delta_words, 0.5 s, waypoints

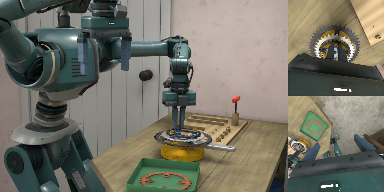R -91 133 997, 0 100 1, -75 0 -67, 110. L 127 390 1424, 0 100 0, 97 0 23, 12. Base. Camera 1339, 0 20 98, 100 -1 0

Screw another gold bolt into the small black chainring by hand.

R right 0 L near 1 cw 5 open 15 B500500500
